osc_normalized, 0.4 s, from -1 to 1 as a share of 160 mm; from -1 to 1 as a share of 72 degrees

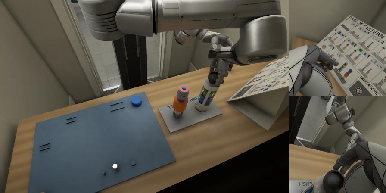R 557 167 209, 1 1 -100, -87 49 0, 54, tips 13 16 134, 26 86 136, 7 86 135, -11 44 71. L 399 362 133, 89 -6 -46, -7 -100 0, 104, tips 9 10 133, 25 -112 135, 6 -113 135, -11 -113 131. Base. Camera 845 -191 600, -59 18 -79, 33 94 -3

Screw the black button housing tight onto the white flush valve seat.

[-0.006, 0.008, -0.001, 0.003, 0.002, 0.281, -0.04, 0.000, 0.000, 0.000, 0.000, 0.000, 0.000, 0.000, 0.000, 0.000, 0.000, 0.000, 0.000, 0.000, 0.002, -0.001, 0.000, 0.000, 0.000, -1.00, 0.000, 0.000, 0.000, 0.000, 0.000, 0.000, 0.000, 0.000, 0.000, 0.000, 0.000, 0.000, 0.000, 0.000, 0.000]
